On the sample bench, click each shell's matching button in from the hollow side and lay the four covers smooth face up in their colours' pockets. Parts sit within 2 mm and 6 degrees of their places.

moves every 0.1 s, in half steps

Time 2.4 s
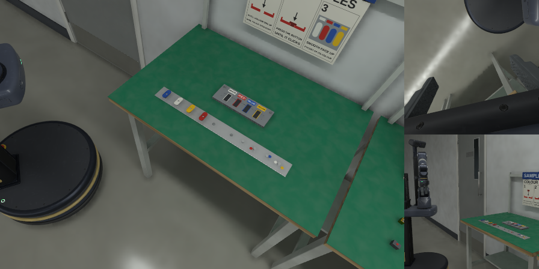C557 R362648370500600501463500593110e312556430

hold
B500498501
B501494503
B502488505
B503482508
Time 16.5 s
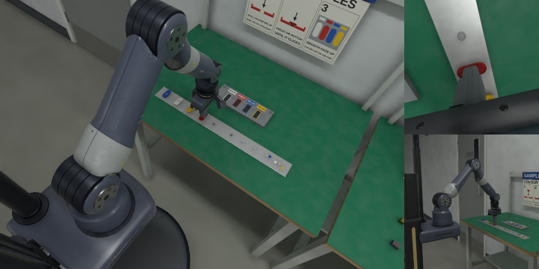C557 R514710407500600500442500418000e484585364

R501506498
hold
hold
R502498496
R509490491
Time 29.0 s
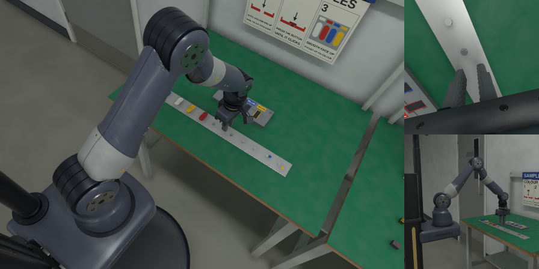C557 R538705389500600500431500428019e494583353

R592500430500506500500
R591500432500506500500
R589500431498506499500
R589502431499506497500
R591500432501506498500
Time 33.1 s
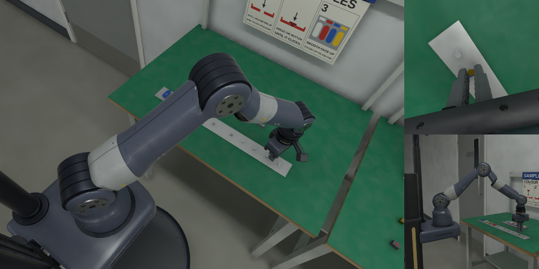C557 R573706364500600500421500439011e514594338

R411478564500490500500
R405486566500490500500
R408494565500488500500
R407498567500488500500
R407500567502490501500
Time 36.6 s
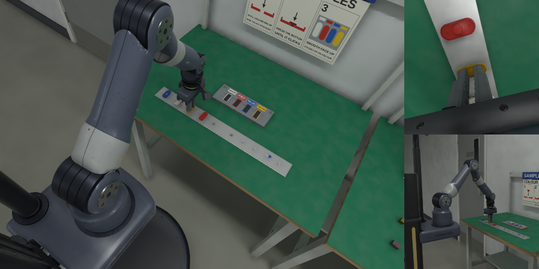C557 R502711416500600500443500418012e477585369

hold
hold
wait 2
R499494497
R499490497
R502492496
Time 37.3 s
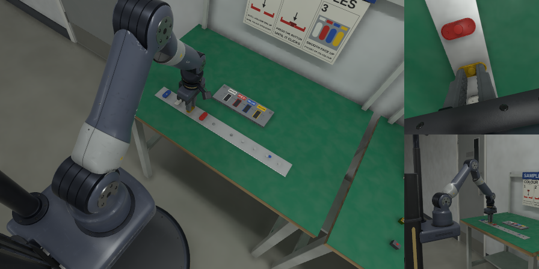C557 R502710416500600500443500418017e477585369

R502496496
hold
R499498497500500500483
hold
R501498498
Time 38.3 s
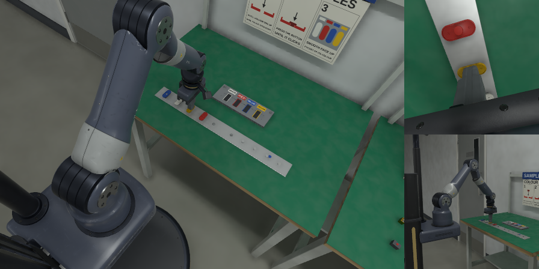C557 R502710415500600499443500418000e477585369

R500506500
R500506500
R501506498
R499506497
hold
R499508497
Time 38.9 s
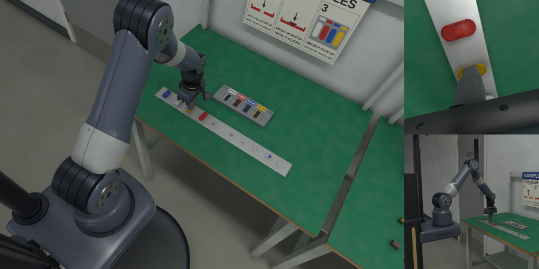C557 R502710415500600500443500418000e477585369

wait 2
R502500496
R509492491
R528482478500494500500
R549476465502490501519
R571478451500486500500
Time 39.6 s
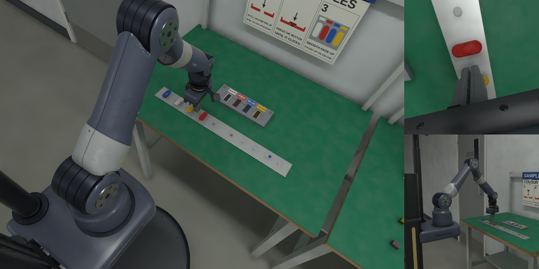C557 R510707410500600500447500415007e480583365

R584484442500482500500
R588490439500482500500
R590494438500482500500
R591498437500482500500
R592500435498482499500
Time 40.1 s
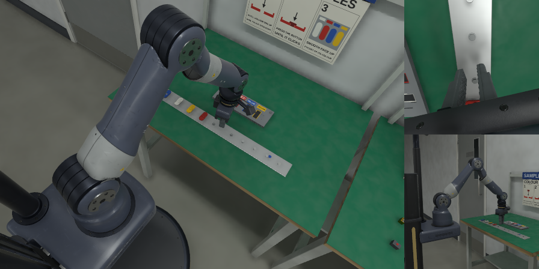C557 R535705394499600500463500407019e492583356

R591502437498482499500
R590500438501482498500
R594500436501482498500
R591500437498482499500
R588502439498482499500
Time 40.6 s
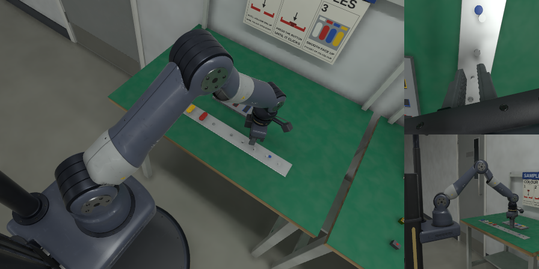C557 R560706377499600500479500402019e505589346

R585502440501482498500
R573504448501484498500
R555506462500488500500
R532506478498492499500
R514506489
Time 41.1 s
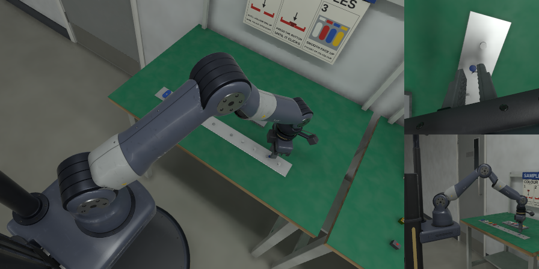C557 R575708367500600500491500400019e514596340

hold
hold
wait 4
R497498501
hold
R498498499
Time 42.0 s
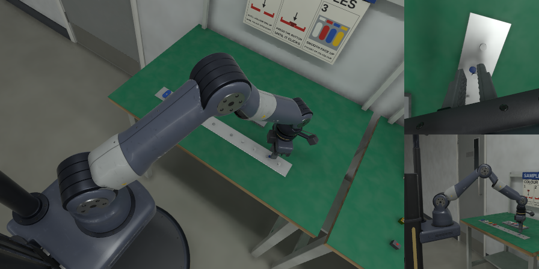C557 R575708366500600500491500400019e514596340

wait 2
R498506499
R498512499
R498518499
R498520499
R498514499
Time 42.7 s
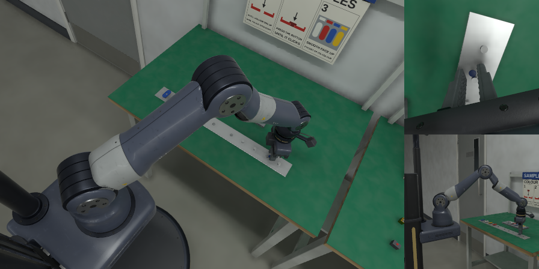C557 R575712366500600500491500400019e516598341

R498508499
hold
hold
R498498499500500500490
hold
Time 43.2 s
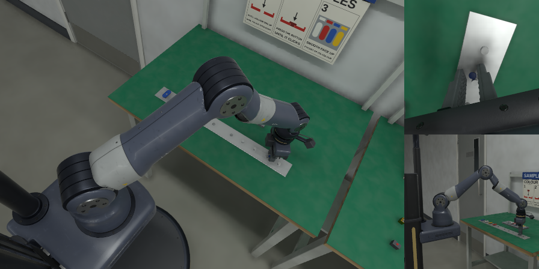C557 R575713366500600499491499400016e516599341

hold
hold
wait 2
R498490499
R492480503
R475472515500504500500
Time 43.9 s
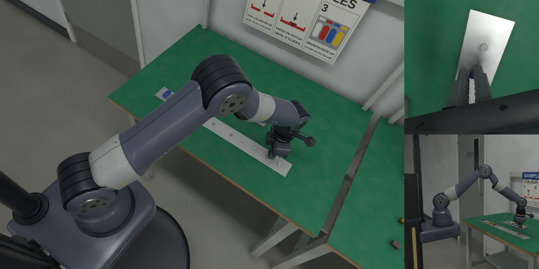C557 R574710367500600499490499400011e515597341

R455470530500508500500
R432470546500510500500
R414474557502512501500
R407480563502514501500
R402484563500514500500
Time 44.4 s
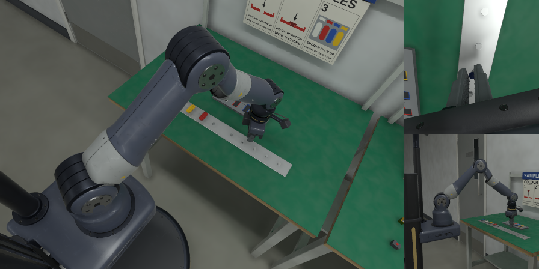C557 R553704382500600500479500402011e503587347

R404490564500514500500
R402496565500514500500
R404500564502514501500
R404500564502516501500
R404502564500516500500
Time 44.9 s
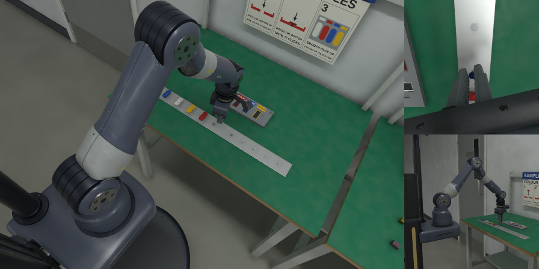C557 R527703399501600500465500406011e489582356

R402500565500514500500
R402500563502514501500
R405500562502514501500
R403502565501514503500
R404502564501514503500
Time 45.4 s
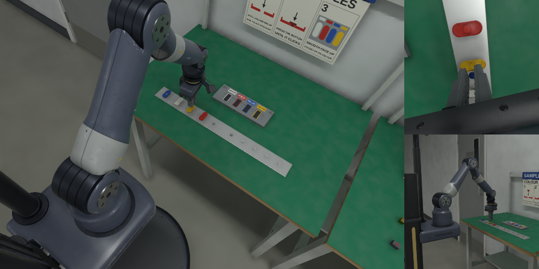C557 R500704417500600499453500412011e476582366

R404500564502514501500
R408500561502514501500
R421504551500512500500
R437506541500510500500
R462506524502506501500
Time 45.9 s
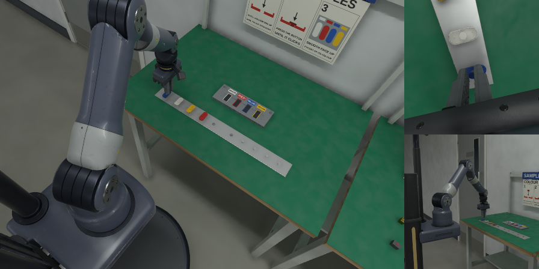C557 R479705432501600499443500418011e464585375

R483506508501504503500
R495502502
hold
hold
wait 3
R502498496
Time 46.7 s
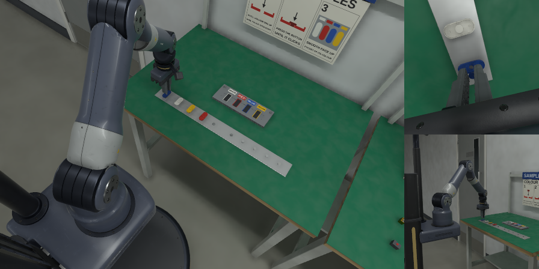C557 R478706432500600500442500418011e463586376

hold
R502498496
hold
hold
R501504498
R503512499
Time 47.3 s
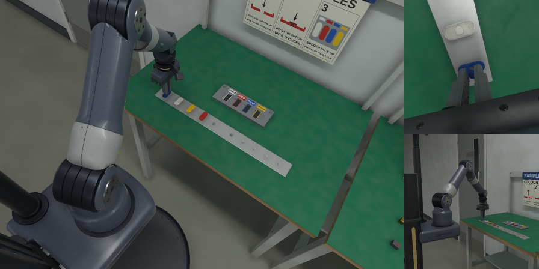C557 R478707432500600500442499418011e463586376

R503518499
R504520497
R502514496
R501506498
hold
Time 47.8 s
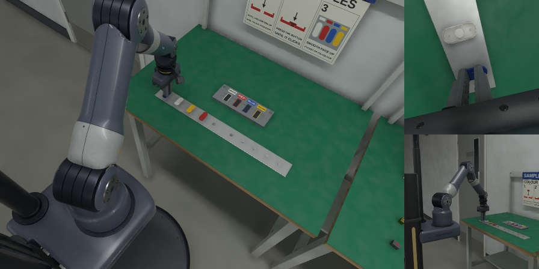C557 R479711432500600500442499418011e464588378

R501500498500500500506
hold
hold
hold
R499498497
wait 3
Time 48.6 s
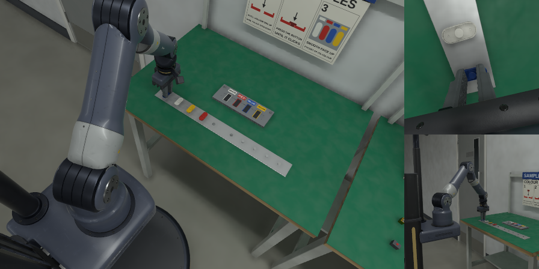C557 R479711432500600499442499418017e464588378

R501494498
R501490498
R497490501
R495494502
R495498502
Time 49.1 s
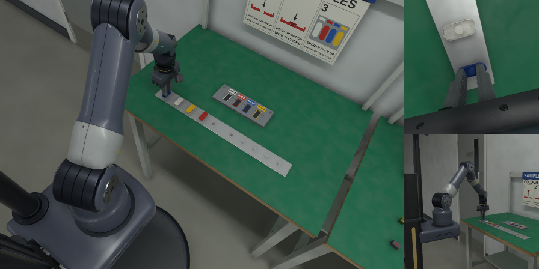C557 R478709433500600499442499418017e464588377

hold
hold
R502498496501500498483
hold
hold
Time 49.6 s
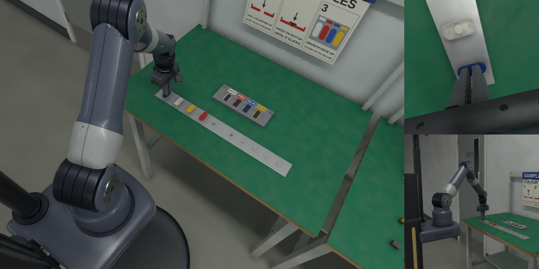C557 R478709433500600500442500418001e463588377

hold
hold
R501500498
R499502497
R499504497
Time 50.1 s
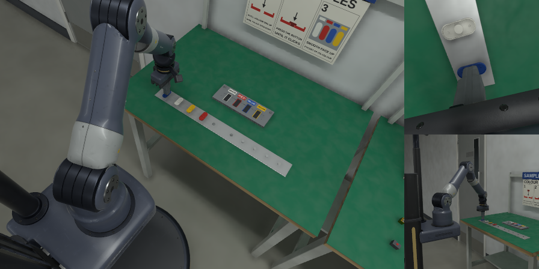C557 R478710433501600500442500418000e463588377

R501506498
R501506498
R501504498
R501506498
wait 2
R501502498
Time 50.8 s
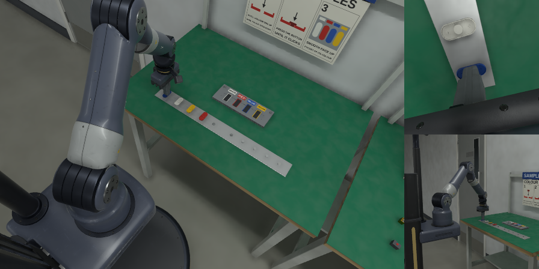C557 R478710433501600500442500418000e463589378

R501496498498500499500
R501490498493500490500
R501486498489500482540
R501488498481502474540
R502492496478502468540
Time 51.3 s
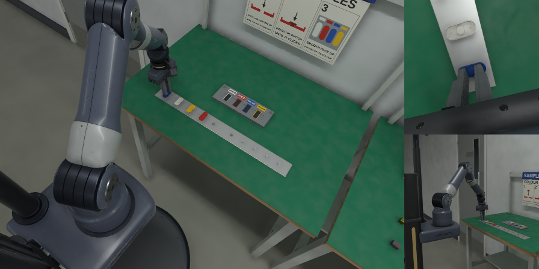C557 R478708433515598488442499419017e459590380

R501492498476502462540
R501492498474502461533
R502494496473502463500
R502496496475502464500
R501496498479502470500
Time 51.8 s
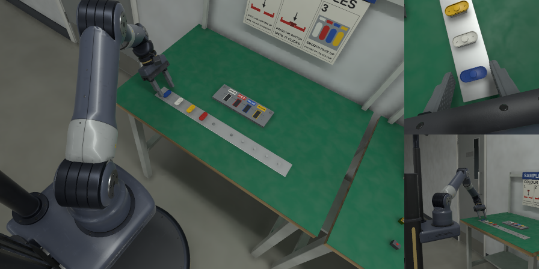C557 R478707432546582466441500419054e450601389

R501498498484500477500
R502498496490500484500
hold
hold
hold
hold
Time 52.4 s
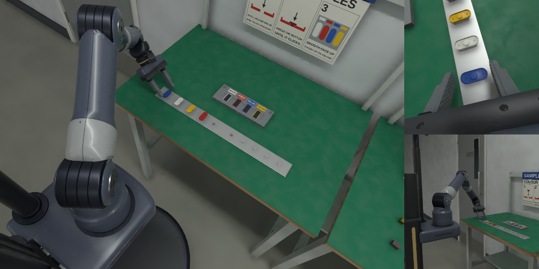C557 R479707432554575461441500419054e447606392

R501504498
R502512496498498499500
R502518496
R501518498
R501512498
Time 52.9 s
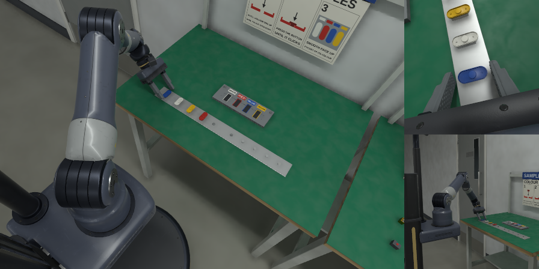C557 R479711432554574460441500419054e447609393

R501508498
hold
hold
R499498497502500501487
hold
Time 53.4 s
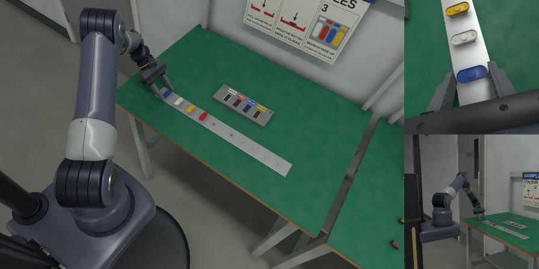C557 R479712432554575461441500419045e447610394

hold
hold
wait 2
R501494498502500501500
R501490498505500504500
R499488497510498516500
